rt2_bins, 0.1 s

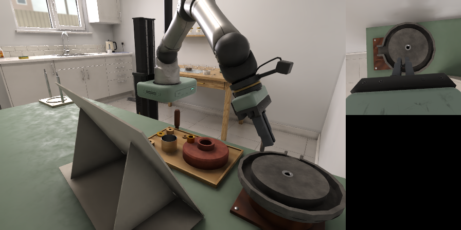R 674 -417 157, 49 1 -87, 0 -100 -1, 9. Base. Camera 737 -872 374, -56 75 -36, 80 60 0

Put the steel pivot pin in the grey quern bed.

0 141 124 127 128 128 119 255 128 128 128
